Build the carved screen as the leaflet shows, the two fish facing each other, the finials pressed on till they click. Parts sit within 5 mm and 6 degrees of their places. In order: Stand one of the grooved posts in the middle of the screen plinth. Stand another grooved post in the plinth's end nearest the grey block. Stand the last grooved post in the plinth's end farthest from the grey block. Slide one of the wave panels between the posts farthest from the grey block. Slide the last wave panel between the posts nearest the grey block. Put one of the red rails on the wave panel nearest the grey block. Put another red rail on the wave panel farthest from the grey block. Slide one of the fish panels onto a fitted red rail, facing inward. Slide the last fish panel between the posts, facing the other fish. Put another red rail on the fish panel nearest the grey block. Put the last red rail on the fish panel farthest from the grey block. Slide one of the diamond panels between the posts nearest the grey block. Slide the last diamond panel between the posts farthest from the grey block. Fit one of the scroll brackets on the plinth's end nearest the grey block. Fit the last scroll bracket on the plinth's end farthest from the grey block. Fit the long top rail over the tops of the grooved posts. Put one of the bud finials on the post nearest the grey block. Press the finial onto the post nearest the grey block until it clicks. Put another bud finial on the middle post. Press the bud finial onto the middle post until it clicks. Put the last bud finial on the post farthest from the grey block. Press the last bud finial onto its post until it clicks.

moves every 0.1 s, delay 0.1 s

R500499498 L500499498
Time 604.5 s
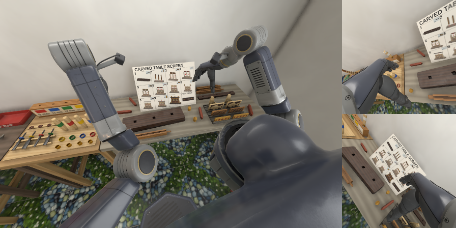C548 R539576370500600500444500583096t515488623i521606624m504606625r487607622l472604602e597578312 L432577347500600500556500417096t515512623i521394624m504394625r487393622l472396602e476580280 E466548

E510504
E535515
E568528
E596539
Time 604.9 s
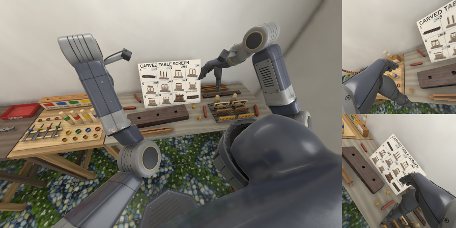C550 R550576367500600500451500587096t515488623i521606624m504606625r487607622l472604602e603577305 L441577353500600500550500413096t515512623i521394624m504394625r487393622l472396602e480579282 E470550

R499499499 E608544
E598540
E570529
hold
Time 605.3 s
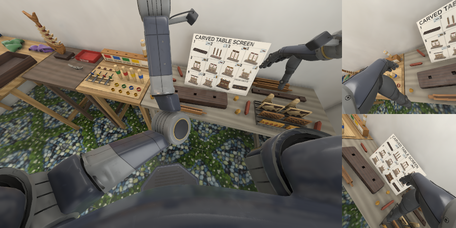C560 R601573337500600500491500600096t515488623i521606624m504606625r487607622l472604602e623574258 L496574369500600500509500400096t515512623i521394624m504394625r487393622l472396602e502577289 E495560

hold
hold
hold
hold
hold
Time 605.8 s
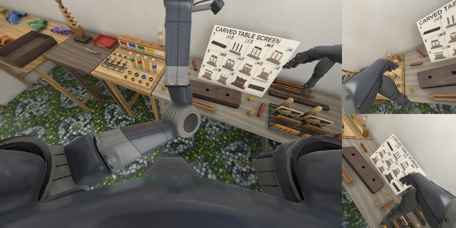C562 R610573328500600500500500600096t515488623i521606624m504606625r487607622l472604602e625574248 L508573370500600500500500400096t515512623i521394624m504394625r487393622l472396602e507576290 E500562

hold
R499497499 L499498499
R499492499e500493500 L499492499e500492500
R499484499e500485500 L499484499e500485500
R499478498e500480501 L499478499e500479501
R498474498e501477502 L498474499e500476502
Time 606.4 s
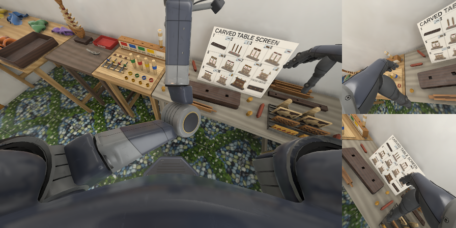C562 R610572328500600500500500600096t515488623i521606624m504606625r487607622l472604602e625574248 L508573370500600500500500400096t515512623i521394624m504394625r487393622l472396602e507576289 E500562

R498475499e501478502 L498476499e500477502
R499480499e500482501 L499481499e499482500
R500481499e500482500 L499481499e499481500
R499480499e500480500 L499479499e500480500
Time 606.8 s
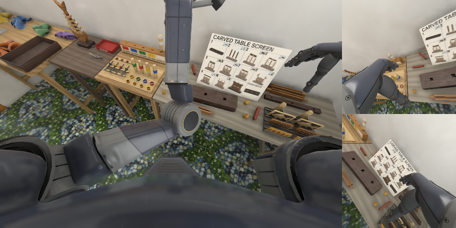C562 R609571328500600500500500600096t515488623i521606624m504606625r487607622l472604602e625572248 L508572370500600500500500400096t515512623i521394624m504394625r487393622l472396602e507574290 E500562

R499480499e500481500 L499480498e500480500
R499479499e500481500 L499480498e500480500
R499479499e500481500 L498480499e500480500
R498480499e500481500 L498481499e500481500
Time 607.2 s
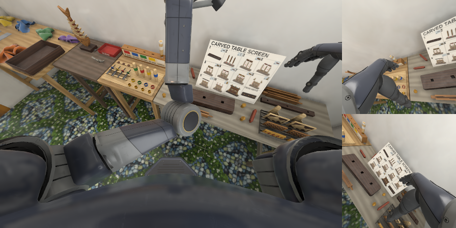C562 R610571328500600500500500600096t515488623i521606624m504606625r487607622l472604602e625573248 L508572370500600500500500400096t515512623i521394624m504394625r487393622l472396602e507575290 E500562

R498481498e500482500 L499481499e500482500
R499485498e499485499 L499485499e499485499
R499491499e498491498 L499491498e499490498
R499497499
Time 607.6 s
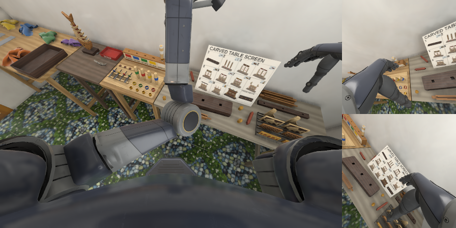C562 R610572328500600500500500600096t515488623i521606624m504606625r487607622l472604602e624573247 L508573370500600500500500400096t515512623i521394624m504394625r487393622l472396602e506576290 E500562

hold
hold
hold
hold
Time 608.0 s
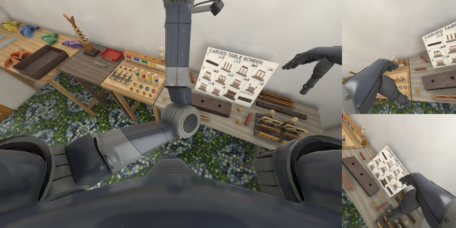C562 R610573328500600500500500600096t515488623i521606624m504606625r487607622l472604602e624574247 L508574370500600500500500400096t515512623i521394624m504394625r487393622l472396602e506577289 E500562

L498499499
L497498500
L495498502501501499500
L493497504502502498500e494504507
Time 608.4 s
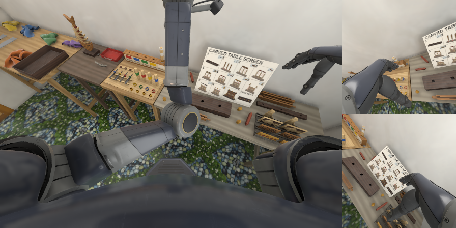C562 R610573328500600500500500600096t515488623i521606624m504606625r487607622l472604602e624574247 L507574370500600500499500400096t515512623i521394624m504394625r487393622l472396602e506577290 E500562

L490496507503503498500e491506510
L487496508504504498500e489506512
L484494509505505498500e487506513
L483493510506506498500e484508514
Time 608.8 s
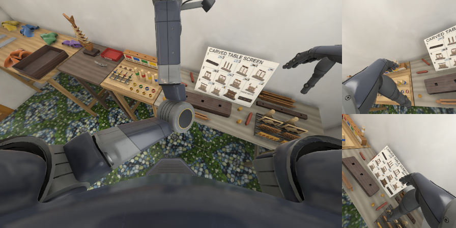C562 R609573328500600500500500600096t515488623i521606624m504606625r487607622l472604602e624574247 L504572374503600505494505400096t515512623i521394624m504394625r487393622l472396602e503578293 E500562

L481491511507507498500e481509516
L479491511508508498500e478510517
L477489510510509499500e475511517
L476488508511510500500e473512516
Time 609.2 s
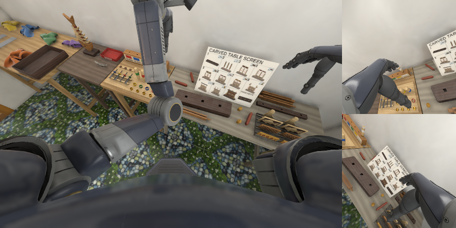C562 R610573328500600500500500600096t515488623i521606624m504606625r487607622l472604602e624574247 L496568380506599515483516403096t515512623i521394624m504394625r487393622l472396602e495582300 E500562

L475487506511511500500e469513516
L474487504512512501500e466513516
L474486502514513503500e463514514
L475485499515514504500e460513512
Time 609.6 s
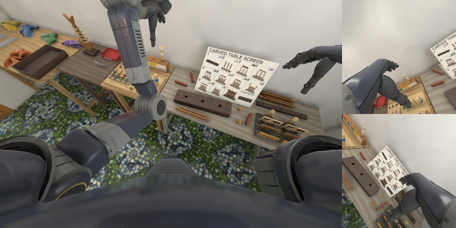C562 R610573328500600500500500600096t515488623i521606624m504606625r487607622l472604602e625574247 L484562383508594534464535413096t515512623i521394624m504394625r487393622l472396602e477589309 E500562

L475484496515515505500e457512510
L475485493515515507500e454511508
L476487491514514508500e451509506
L477489491511512509500e449506504
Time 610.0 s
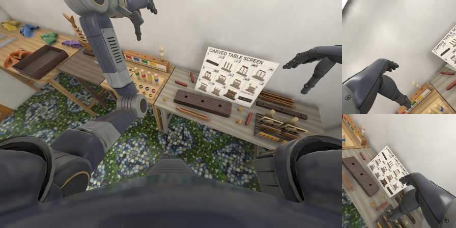C562 R610573328500600500500500600096t515488623i521606624m504606625r487607622l472604602e625574247 L474555382508585553443547433096t515512623i521394624m504394625r487393622l472396602e458594312 E500562

L478493491508510510500e448502502
L478498491506509510500e447500499
L478504492503508510500e447498495
L476509491500507509500e448496491
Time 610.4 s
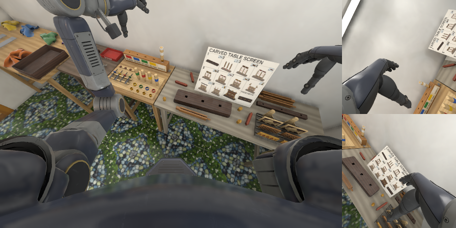C562 R610573328500600500500500600096t515488623i521606624m504606625r487607622l472604602e625574247 L466554379503580559428544445096t515512623i521394624m504394625r487393622l472396602e440595312 E500562

L475514490497506509500e449495487
L474519489495505508500e451495483
L473523487494505507500e453495478
L472527485492505506500e456495475
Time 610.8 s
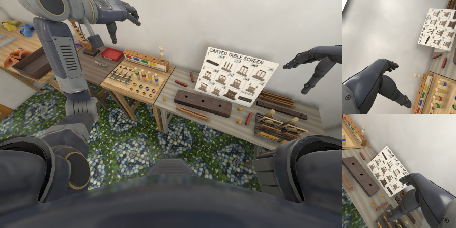C562 R610573328500600500500500600096t515488623i521606624m504606625r487607622l472604602e625574247 L455561375497583555419530450096t515512623i521394624m504394625r487393622l472396602e418593307 E500562

L472529483490504505500e459495473
L473530481489503503500e463495471
L473529479489502501500e467495469
L474529477488501500500e470495467
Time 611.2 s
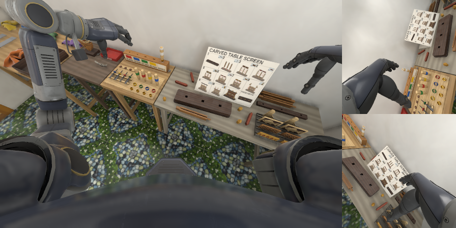C562 R610573328500600500500500600096t515488623i521606624m504606625r487607622l472604602e625574247 L443575367494590543414518451096t515512623i521394624m504394625r487393622l472396602e400591295 E500562

L475529476488501499500e474494467
L477527475489501498500e478495468
L479525475489500497500e482496470
L482522476489499497500e484495472
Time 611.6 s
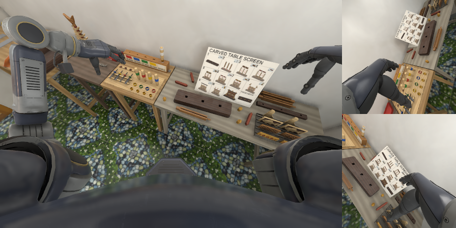C562 R610573328500600500500500600096t515488623i521606624m504606625r487607622l472604602e625574247 L432589355497597525414510450096t515512623i521394624m504394625r487393622l472396602e386589277 E500562

L484519477490499496500e487495474
L486517479491499496500e490496476
L488514481493498496500e492496478
L490512483494498496500e494497481
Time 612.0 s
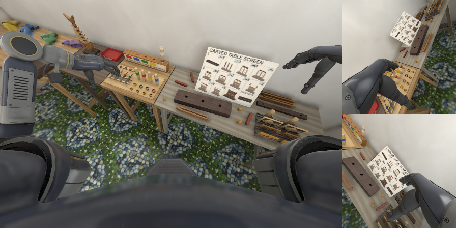C562 R610573328500600500500500600096t515488623i521606624m504606625r487607622l472604602e625574248 L426596347502599513416508447096t515512623i521394624m504394625r487393622l472396602e382588268 E500562

L493510485495499496500e496498485
L494507488496499497500e497498489
L496504491497499498500e498498493
L498502494e499498496
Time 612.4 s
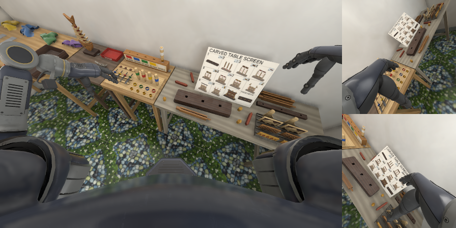C562 R610573328500600500500500600096t515488623i521606624m504606625r487607622l472604602e625574248 L424600341507600506417509445096t515512623i521394624m504394625r487393622l472396602e380587260 E500562

L499501497499500500500
hold
hold
hold
